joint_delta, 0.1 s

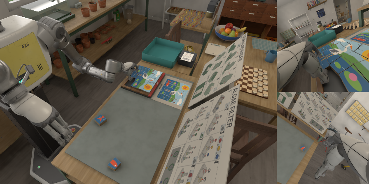R joints 73 66 -38 129 -108 102 -108, 486 -177 342, 0 0 -100, 100 0 0, 104, tips 9 -10 133, 25 112 135, 7 113 135, -11 113 131. L joints -10 26 -7 123 -31 -100 92, 417 512 41, 26 25 -93, -7 -96 -28, 30, tips 14 -19 122, 17 -80 124, 7 -49 68, -12 -47 60. Torso joints 771. Base. Camera 874 -339 835, -32 63 -70, 89 46 1

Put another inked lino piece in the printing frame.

L500501502499502501499501t500501501i500499500m500501501r500500500 B500500500
